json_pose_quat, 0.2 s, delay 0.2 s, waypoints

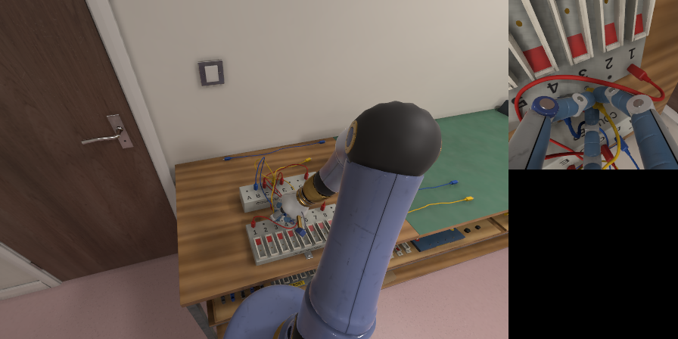R 427 -57 861, 27 41 -87, 59 64 49, 4, tips 0 -5 144, 10 2 146, -13 5 147. Base. Head -15 44. Camera 19 130 1509, 70 -19 -69, -26 -97 0
{"arm": {"position": [0.427, -0.057, 0.861], "rotation": [0.057, 0.341, 0.904, 0.250], "gripper": 0.004, "thumb": [0.000, -0.005, 0.144], "index": [0.010, 0.002, 0.146], "middle": [-0.013, 0.005, 0.147]}, "base": [0.000, 0.000, 0.000], "head": [-0.264, 0.766]}

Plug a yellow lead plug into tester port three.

{"arm": {"position": [0.427, -0.055, 0.853], "rotation": [0.056, 0.342, 0.904, 0.249], "gripper": 0.001, "thumb": [0.000, 0.004, 0.138], "index": [-0.011, -0.007, 0.132], "middle": [0.009, -0.006, 0.133]}}
